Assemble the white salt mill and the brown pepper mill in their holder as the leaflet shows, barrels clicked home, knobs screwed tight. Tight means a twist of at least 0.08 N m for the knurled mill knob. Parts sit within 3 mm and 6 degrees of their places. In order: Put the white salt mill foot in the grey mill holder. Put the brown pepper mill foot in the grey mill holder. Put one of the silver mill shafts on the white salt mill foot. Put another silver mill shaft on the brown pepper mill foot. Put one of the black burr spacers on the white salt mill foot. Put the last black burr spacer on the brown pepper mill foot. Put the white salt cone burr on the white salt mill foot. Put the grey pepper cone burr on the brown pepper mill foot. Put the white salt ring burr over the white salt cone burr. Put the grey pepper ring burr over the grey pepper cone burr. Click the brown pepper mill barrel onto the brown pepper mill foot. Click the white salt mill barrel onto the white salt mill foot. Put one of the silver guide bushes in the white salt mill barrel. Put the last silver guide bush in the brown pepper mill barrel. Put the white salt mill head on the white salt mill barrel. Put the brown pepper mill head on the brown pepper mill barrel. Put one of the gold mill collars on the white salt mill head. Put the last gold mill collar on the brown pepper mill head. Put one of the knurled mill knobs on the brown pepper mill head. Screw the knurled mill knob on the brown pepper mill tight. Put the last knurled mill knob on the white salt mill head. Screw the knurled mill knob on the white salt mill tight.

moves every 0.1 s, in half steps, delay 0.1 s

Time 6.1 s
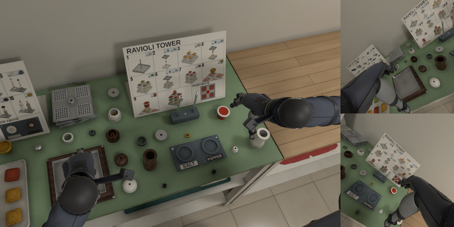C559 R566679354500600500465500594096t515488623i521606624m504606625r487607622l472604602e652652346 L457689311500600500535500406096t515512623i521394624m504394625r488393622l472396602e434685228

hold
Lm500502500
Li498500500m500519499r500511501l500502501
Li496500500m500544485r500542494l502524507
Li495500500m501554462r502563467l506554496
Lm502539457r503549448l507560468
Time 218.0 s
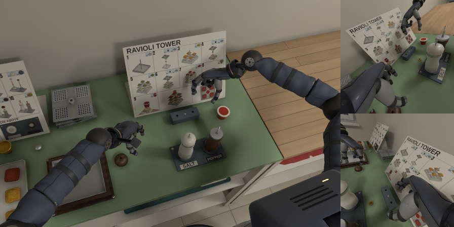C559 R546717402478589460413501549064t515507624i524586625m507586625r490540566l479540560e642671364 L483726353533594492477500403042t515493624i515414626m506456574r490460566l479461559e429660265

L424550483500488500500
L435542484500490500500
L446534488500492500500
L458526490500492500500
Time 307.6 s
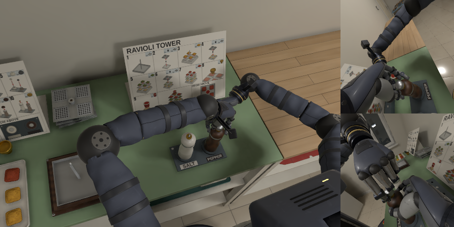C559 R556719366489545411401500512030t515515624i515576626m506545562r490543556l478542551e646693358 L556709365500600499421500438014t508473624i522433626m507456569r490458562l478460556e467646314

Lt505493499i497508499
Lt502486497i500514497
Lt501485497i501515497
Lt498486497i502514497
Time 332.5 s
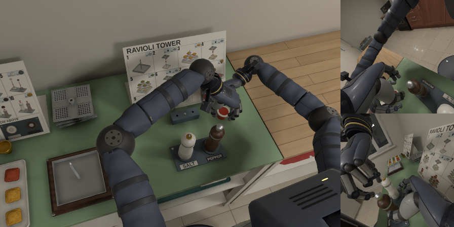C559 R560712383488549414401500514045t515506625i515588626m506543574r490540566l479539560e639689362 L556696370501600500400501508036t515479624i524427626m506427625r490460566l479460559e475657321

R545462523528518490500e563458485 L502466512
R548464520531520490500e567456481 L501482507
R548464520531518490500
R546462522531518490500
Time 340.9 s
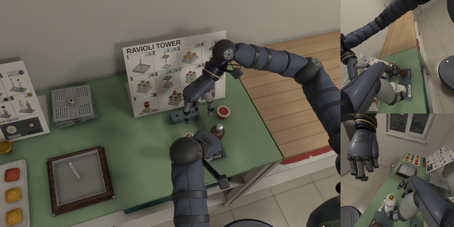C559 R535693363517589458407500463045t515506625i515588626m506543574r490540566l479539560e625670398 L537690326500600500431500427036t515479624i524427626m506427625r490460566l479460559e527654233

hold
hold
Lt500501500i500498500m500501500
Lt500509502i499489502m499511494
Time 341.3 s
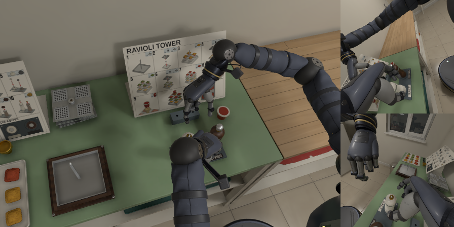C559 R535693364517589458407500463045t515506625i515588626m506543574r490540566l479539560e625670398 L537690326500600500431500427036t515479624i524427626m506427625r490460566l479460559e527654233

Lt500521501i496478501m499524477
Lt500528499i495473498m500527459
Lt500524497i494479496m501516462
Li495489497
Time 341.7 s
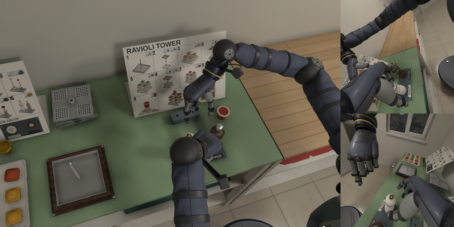C559 R535693364517589458407500463045t515506625i515588626m506543574r490540566l479539560e625670398 L537690326500600500431500427060t515504625i519401626m505456591r490460566l479460559e527654233

Lm501502492
Lm500500495
hold
R511494507500502500500t500508500i500491500 L509498492
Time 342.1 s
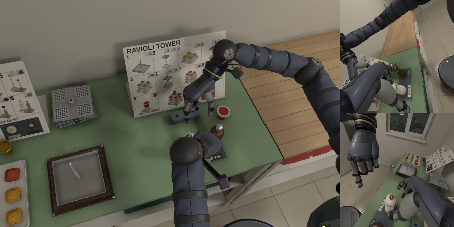C559 R535693364517589458407500463045t515506625i515588626m506543574r490540566l479539560e625670398 L537690326500600500431500427071t515512623i515394624m506457575r490460566l479460559e527654233

R524486519503506500500t500511500i500488500 L523494484
R544474534504512502500t500510500i500489500 L541490474
R558466545507516502500t500509500 L556488464
R568462558507518502500t500498500i500498500 L567486455e493484454
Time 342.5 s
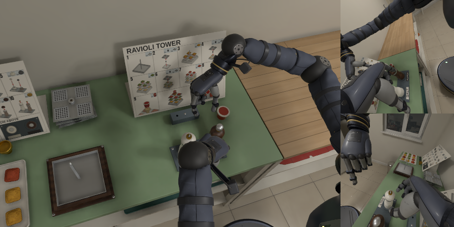C559 R541689369513590459405500469028t515516625i515576626m506543574r490540566l479539560e631669399 L543689322500600500431500427072t515512623i515394624m506457574r490460566l479460559e526654230

R571462568507518502500t500503499i500493499m500500499r500500499l500500499 L573484450e496476454
R569468578508518501500t500503500i500497500m500501500r500501500 L576484448e499476457
R564476584507520499500t500505499i500496499m500501500 L579484448e500478459
R556484591509522498500t501511498i501490498m500500498r500501498l501501498 L573486450e501480463
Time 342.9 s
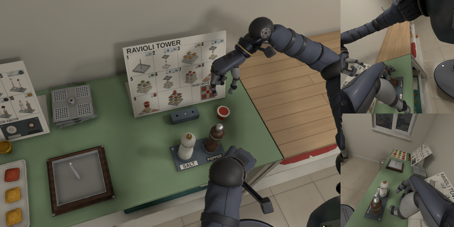C559 R556682385506593463401500483022t515520624i515571625m506544574r490540566l478539559e648666399 L559686311499600501431500427072t515512623i515394624m506457574r490460566l479460559e525649220

R552490597510524500500t500501500i500501500m500500501r500499500l501500501 L565488457e503480472
R546496600510524500500t500498501m500500501r500499501 L552490465
R543500602509522498500l500500501 L540492473
R541500601509520498500 L526494484
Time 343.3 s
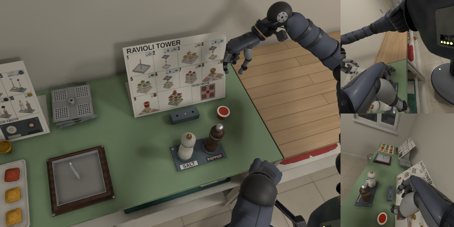C559 R567680406501595468400501501020t515522624i516571625m506544574r490540566l479539560e658665397 L572683302499600501431500427072t515512623i515394624m506457574r490460566l479460559e526645213

R541500601509520498500
R541500601510522497500 L502500499
R540500599512522498500
R540500599510522500500 L499500498
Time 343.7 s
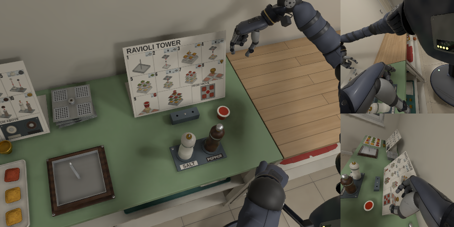C559 R576680429497597474401502517021t515521625i515572625m506544574r490540566l479539559e660665397 L575683301500600500431500427072t515512623i515394624m506457574r490460566l479460559e526644213

R540502599510522500500
R537512599512522498500
R532528595512524498500
R522552583510526497500
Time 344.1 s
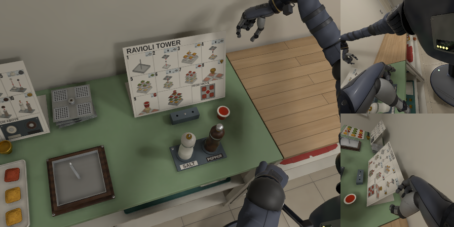C559 R584682451494598482406501533021t515521625i515572625m506544574r490540566l479539559e657665398 L575683301500600500431500427072t515512623i515394624m506457574r490460566l479460559e526644212

R510576569511526494500
R498592554511524494500
R489600537509522495500
R487606531509522495500
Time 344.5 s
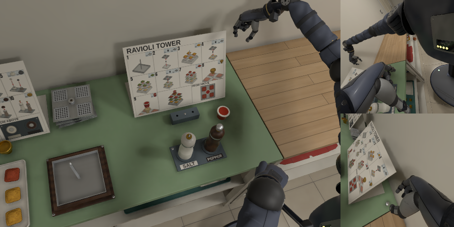C559 R586699465495599489413501550021t515521625i515572625m506544574r490540566l479539559e656667398 L575683301500600500431500427072t515512623i515394624m506457574r490460566l479460559e526644212

R486608530509522495500
R483606527507520496500
R485602526507520496500e478516505
R486594524507520496500e473512504
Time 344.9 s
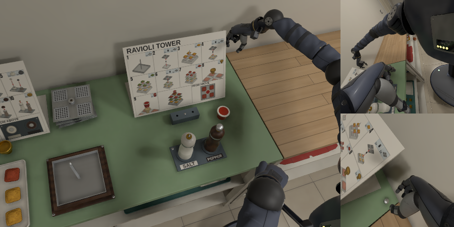C559 R583722472497600495422501563021t515521625i515572625m506544574r490540566l479539559e654670398 L575683301500600500431500427072t515512623i515394624m506457574r490460566l479460559e526644212

R488578520507516496500e470514504
R490562516506512498500e470520504
R493548514504510499500
R496530508503506497500
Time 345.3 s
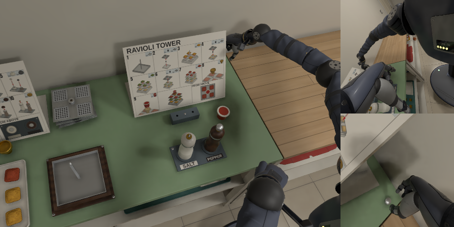C559 R581738476500600499430500571021t515521625i515572625m506544574r490540566l479539559e648673399 L575683301500600500431500427072t515512623i515394624m506457574r490460566l479460559e526644212

R498512501502502499500
hold
hold
hold
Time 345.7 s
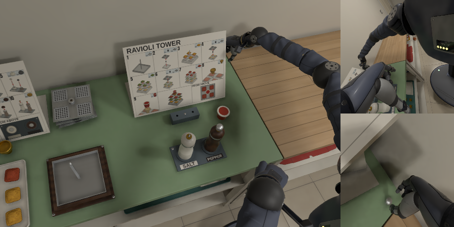C559 R581740477500600500431500573021t515521625i515572625m506544574r490540566l479539559e646675399 L575683301500600500431500427072t515512623i515394624m506457574r490460566l479460559e526644212

hold
R497516500
R499534498
R499540498
R499536498
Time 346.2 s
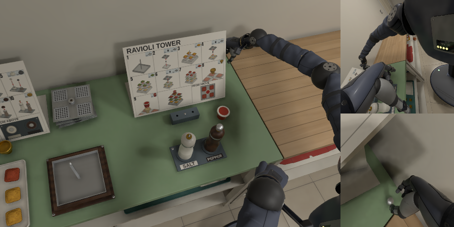C559 R581744477500600500431500573021t515521625i515572625m506544574r490540566l479539559e645676399 L575683301500600500431500427072t515512623i515394624m506457574r490460566l479460559e526644212

R500528500
R499520498
R500510500
hold
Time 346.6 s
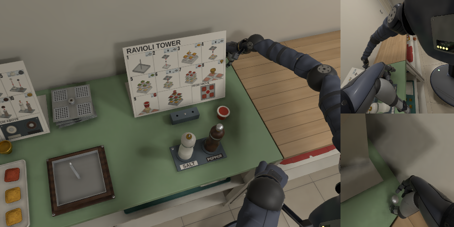C559 R581750477500600500431500573021t515521625i515572625m506544574r490540566l479539559e642679398 L575683301500600500431500427072t515512623i515394624m506457574r490460566l479460559e526644212

hold
hold
Rt500506500i500496500 Lt500492502i500508502
Lt500488502i500512502
Rt500506500i500496500 Lt500487501i500512501
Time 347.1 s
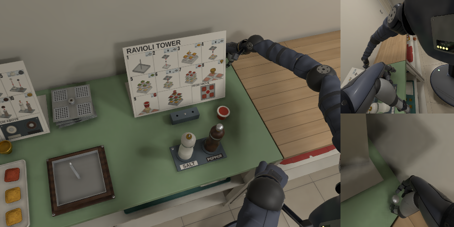C559 R581751477500600500431500573018t515524625i516570625m506544574r490540566l479539559e642679398 L575683301500600500431500427065t515508624i515399625m506457574r490460566l479460559e526644212

Rt500505500i500496500 Lt500489500i500510500
Rt500505500i500496500 Lt500499500i500502500
Rt500505500i500496500 Lt500494500i500508500m500500498r500500498l500500499
Rt500502499i500498499 Lt500499500i500501500m500499500r500500501l500501500
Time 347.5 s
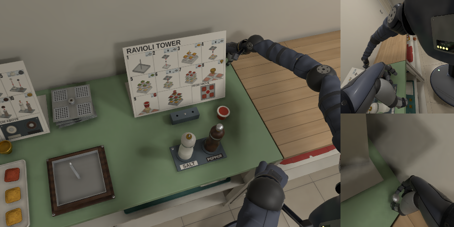C559 R581751477500600500431500573011t515529625i516567626m506544574r490540566l479539559e642679398 L575683301500600500431500427049t515498625i515410626m506457574r490460566l479460559e526644212

Rt500507498i500493498m500500498r500501498l500500499 Lt500494500i500505500m500500499r500500499
Rt501512496i501489497m500500497r500500497l500500497 Lt500500499i500499500m500500501r500500501l500500501
Rt501513496i502488497m500500497r500500497l501500497 Lt500499500i500503500
R499492498i502488497m500500497r500500497 L501510502497494497500t500501500i500498500
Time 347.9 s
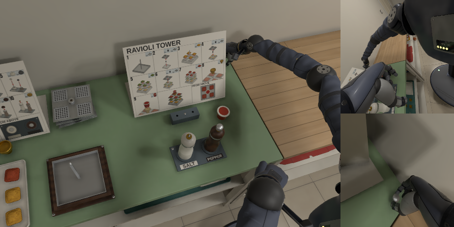C559 R581751477500600500431500573009t515531624i515566625m506544572r490540564l479539557e642679398 L575683301500600500431500427043t515493624i515414626m506457574r490460566l478461559e526644212

R499478498m500500497r500500497l501501498 L503528503494482492500
R502460496m500500497r500500497l500500498 L498544507491472486500e497506497
R504444492500498500500m500500497r500500497l500500498 L487552513490468485500e496510498
R506432485500494500500m500500497r500500497l500500498 L478548518492468484500e496516501
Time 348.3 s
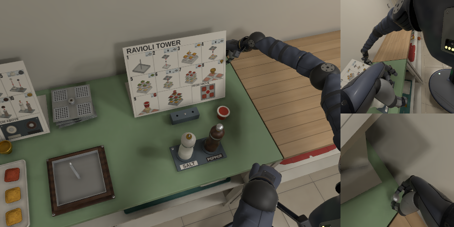C559 R581745476500600500431500572009t515531624i516566625m506544568r491540560l479540555e644677399 L574690302508600496443501418044t515494625i515413626m506457574r490460566l478461560e526645212

R509420480500488500500 L472542523496468483500
R511408475500486500500m500500497r499501498l500501498 L471530521500468482500
R511398470500484500500 L474520516503468479500
R512392467498484501500 L476514512506470479500
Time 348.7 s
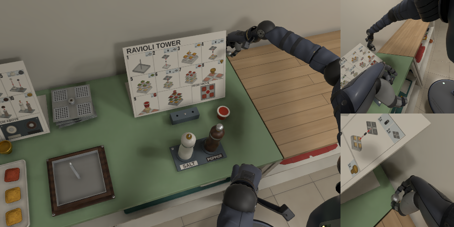C559 R583727472500600501425500566009t515531624i516566625m507544565r490540558l479540552e653671398 L569698307522597497464505407044t515494625i515412626m506457574r490460566l478461560e525650211

R513390466498484501500m500501498r500501499l500501499 L473514512508470481500
R512392467500482500500 L470514517508468481500
R510394466499482498500 L464516522506468479500e498516478
R504400458497482500500r500502499 L461516525508470478500e499518486
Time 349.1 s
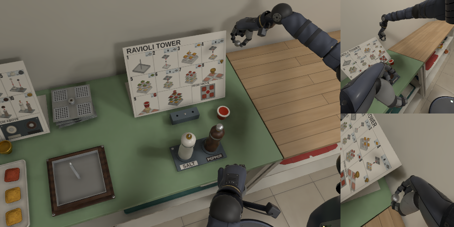C559 R586703465500600501417499556009t515531624i516566625m507545562r490541557l478541551e661667397 L564701311537593508489513402044t515494625i515412626m506457574r490460566l478461560e524655206

R494410443497482500500 L458516524509468480500
R483428423500482500500 L456516526508468481500
R471452408500480500500 L458516524506470479500
R463474401499480498500 L458516527506468479500
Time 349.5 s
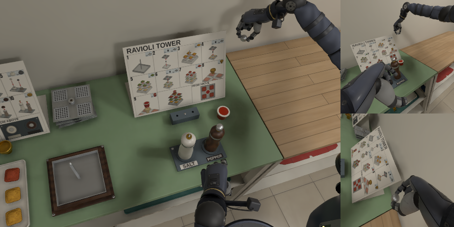C559 R584686451500600501411499545009t515531624i516566625m507545562r490543556l478542551e664665396 L555704317547585523514519403044t515494625i515412626m506457574r490460566l478461560e523659204

R456492399497482500500 L458518527506468479500
R452500397497482500500 L458518527508468481500
R452500397498482501500 L459518526508468481500e500486510
R453500396498484501500 L459516526509470480500e501470517
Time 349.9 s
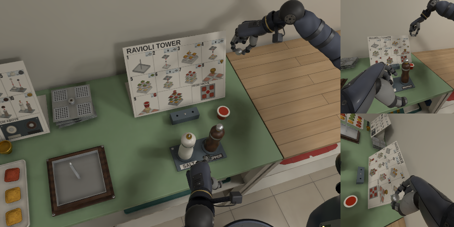C559 R574684429500600500405500532009t515531624i516566625m507545562r490543556l478542551e666665395 L546707323553576539540519410044t515494625i515412626m506457574r490460566l478461560e523662204

R455500398498484501500 L460518527508470478500e507436541
R453500399499482498500 L460518527506468479500e517400568
R454500400499482498500 L458518527505468481500e524406576
R454502400498484501500 L459516526506470479500e518448563
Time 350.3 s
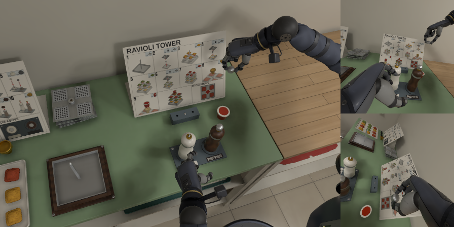C559 R564684407500600501402500520009t515531624i516566625m507545562r490543556l478542551e663665396 L537711330553564555562515423044t515494625i515412626m506457574r490460566l478461560e525650213

R452504397498482501500 L456518526508468481500e508490545
R447508398500482500500 L458518524508466481500e501512530
R443516405500482500500 L459518526506468479500e499522527
R437530414497482500500 L465518526505470481500e501518530
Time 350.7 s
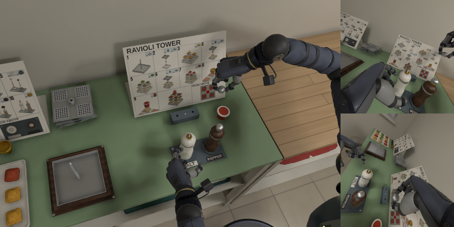C559 R554685385500600501400500507009t515531624i516566625m507545562r490543556l478542551e653666398 L528714336547553571580508440044t515494625i515412626m506457574r490460566l478461560e527646223

R434542422497484500500e430504503 L474516529506472482500e502508519
R434548432500486500500 L491516536504480486500e510506546
R436546441501486502500 L508516548e515504560
R444546450498486501500 L520514553e518504560
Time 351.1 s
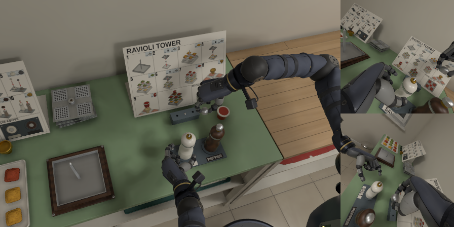C559 R539694369501600500400501495009t515531624i516566625m507545562r490543556l478542551e637667399 L523717344541545579589500455044t515494625i515412626m506457574r490460566l478461560e527650230

R453540461498488501500 L524510548e515506547
R463532468501492502500 L520504538e510510531
R471524474501494502500 L516500526e507510521
R482514481 L510498515e505504512
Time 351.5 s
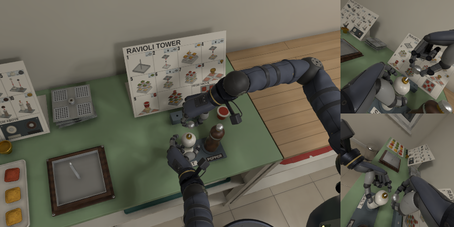C559 R530703361500600500401500487009t515531624i516566625m507545562r490543556l478542551e625670398 L528719353540545579589500455044t515494625i515412626m506457574r490460566l478461560e530652240

Le502500506
hold
R501500502 L500500500
hold
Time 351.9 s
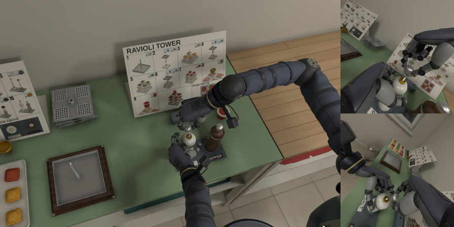C559 R528704359500600500401500486009t515531624i516566625m507545562r490543556l478542551e623671397 L529719355540545580589500455044t515494625i515412626m506457574r490460566l478461560e531652242

Lt500497500i500504500
L497500500e496508495
Rt501511497i502487496 Lt500497500i500504500e496510495
Lt500497500i500504500
Lt500497500i500504500
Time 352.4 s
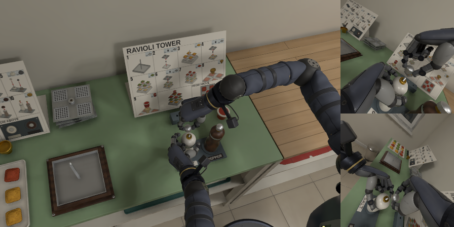C559 R528704359500600500401500486009t515531624i516566625m507545562r490543556l478541551e623671397 L528719355540545580589500455040t515491625i515416626m506457574r490460566l478461560e530653241

Lt500497500i500504500
Lt500497500i500505500
Lt500497500i500505500
Lt500496500i500506500
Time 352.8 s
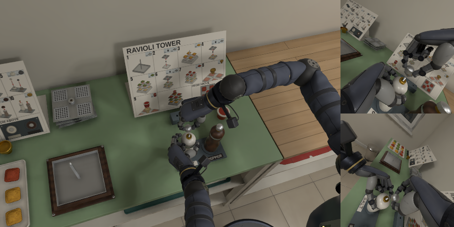C559 R528704359500600500401500486009t515531624i516565625m507545562r490543556l478541551e623671397 L528719355540545580589500455034t515488625i515422626m506457574r490460566l478461560e530653241

L500500500t500498500i500503500
Lt501492499i501509498m500500498r500500498l501500498
Lt501485498i501515497m500500497r500500497
Lt501482497i502517496m500500497r500500497l501500497
Lt501481497i502518496m500500497r500500497
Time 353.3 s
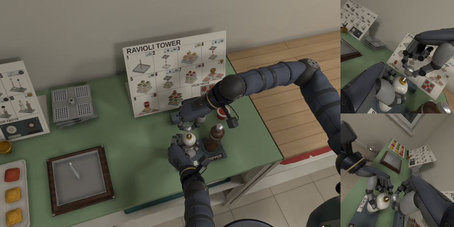C559 R528704359500600500401500486009t515531624i516565625m507545562r490543556l478542551e623671397 L528719355540545580589500455031t515487624i515425625m506457572r490460565l479461558e530653241

Lt501481497m500500497r500500497l501500498
Lm500500497r500500497l500500498
Lm500500497r500500497l500500498
hold
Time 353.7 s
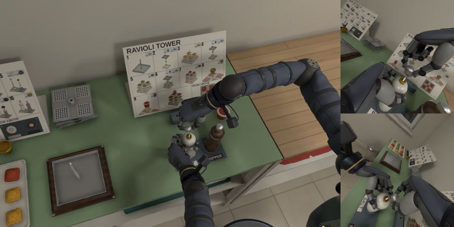C559 R528704359500600500401500486009t515531624i516565625m507545562r490543556l478541551e623671397 L528719355540545580589500455030t515486624i516425625m506457569r490460561l479461555e530654241

Lm501500497r500499497l500499498
hold
Lm500500497l500499498
R503502495
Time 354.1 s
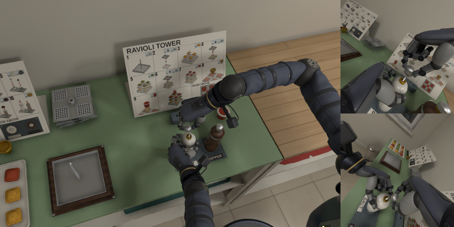C559 R528704359500600500401500486009t515531624i516565625m507545562r490543556l478542551e623671397 L528719355540545580589500455030t515486624i516425625m507457565r490459558l478460553e530653241

R507504486497498503500 Lm500499498r500499499l500499499
R509506482
R507506484497500503500
R505506491 Lm500499500r499499499
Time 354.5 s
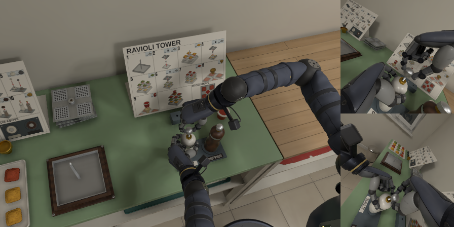C559 R529705357499600499401499485009t515531624i516565625m507545562r490543556l478542551e624672397 L528719355540545580589500455030t515486624i516425625m507456563r490459557l478459551e530653241

R502508496
R500508500
R500510500
hold
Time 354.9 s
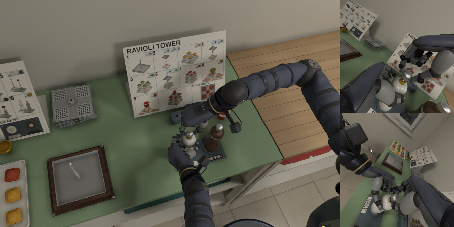C559 R530707356498600498401498486009t515531624i516565625m507545562r490543556l478542551e624672397 L528719355540545580589500455031t515486624i516425625m507455563r490458556l478459551e530653241

hold
R500500500
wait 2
R504502499 L503500500e499502498
R506504498 L504498499e496506495
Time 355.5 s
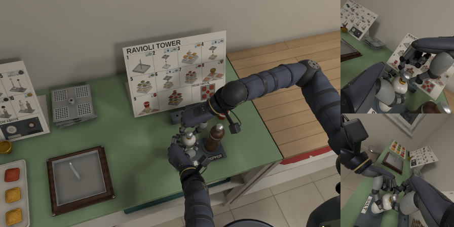C559 R529708356498600498401498486009t515531624i516565625m507545562r490543556l478542551e625673397 L528719355540545580589500455031t515486624i516425625m507455563r490458556l478459551e530653241

R507504496 L506498498e496508495
R506504498 L506500498e496506493
R504502499 Le499504498
hold
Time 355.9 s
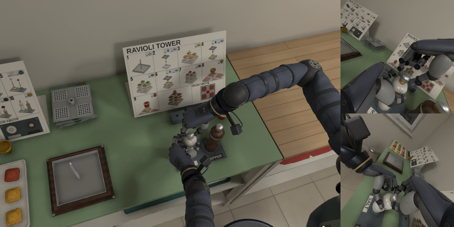C559 R531708355498600498401498486009t515531624i516565625m507545562r490543556l478541551e626673398 L529719355540545580589500455031t515486624i516425625m507455563r490458556l478459551e530655240

L502500499
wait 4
R500500497
hold
hold
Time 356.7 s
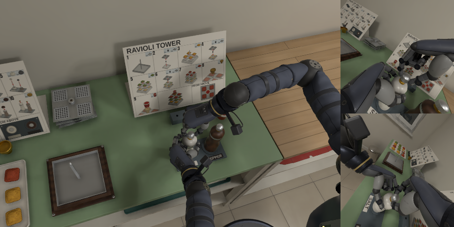C559 R531708355498600498401498486009t515531624i516565625m507545562r490543556l478541551e626673398 L529719355540545580589500455031t515486624i516425625m507455563r490458556l478459551e530655240

L502498499
hold
Rt501506499i500494499
R500500500502500499500t500501500i500500501
R497500500t500499500i500502500
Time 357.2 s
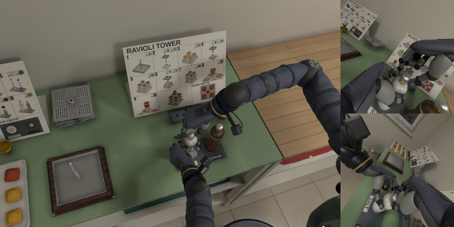C559 R531708355498600498401498486010t515530624i515566625m507545562r490543556l478541551e626673398 L529719355540545580589500455031t515486624i516425625m507455563r490458556l478459551e530655240

R497500500502500499500t500499500
R497500500502500499500
R497498500502500499500
R497498500502500499500i500499500
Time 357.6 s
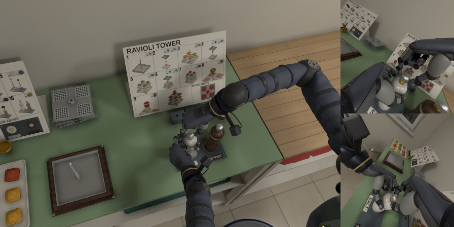C559 R530709355500600499401499486013t515528625i516567625m507545562r490543556l478541551e625673397 L529719355540545580589500455031t514486624i515425625m507455563r490458556l478459551e530655240

hold
Rt500501499
Ri500499500
hold
Rt499500500i500497500m500498512r500497510l501498509 Lt503482497r500499500
Rt500499500
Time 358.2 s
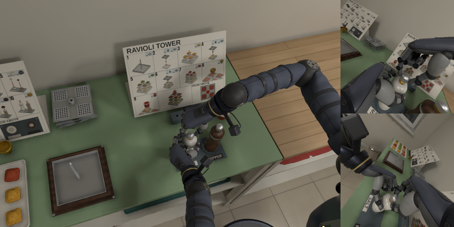C559 R530708355500600500401500486013t515527624i516566625m507545562r490543556l478541551e624673397 L529719355540545580589500455031t515486624i515425625m507455563r490458556l478459551e530655240

Ri500497500
Ri500496500
Ri499500500
Rt500506499i500497499m500500499l500500499
